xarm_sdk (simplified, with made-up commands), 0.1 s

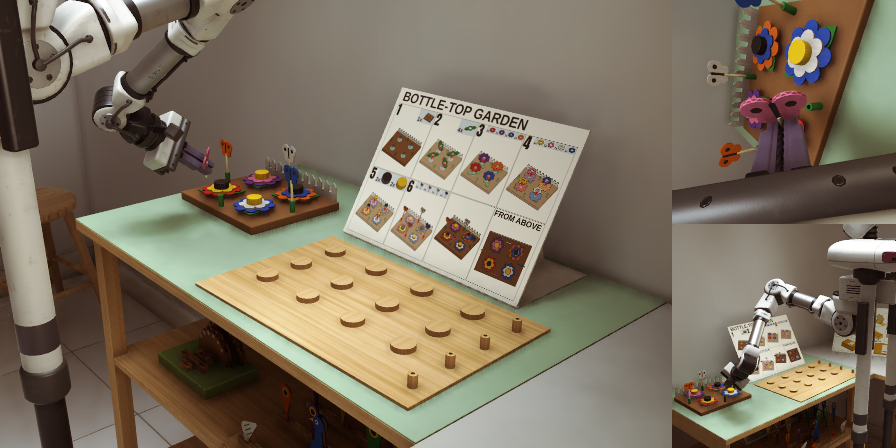R 712 171 109, 73 -28 -62, -68 -27 -68, 3. Base. Camera -360 -993 601, 73 57 -37, 61 -79 0
arm.set_servo_cartesian([712.0, 170.5, 108.7, -132.4, -23.2, -91.4])
arm.set_gripper_position(27)
base.move(0.0, 0.0, 0.0)

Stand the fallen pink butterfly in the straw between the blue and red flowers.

arm.set_servo_cartesian([717.8, 167.2, 109.6, -139.7, -36.2, -73.7])
arm.set_gripper_position(0)
base.move(-0.1, -0.1, 0.0)
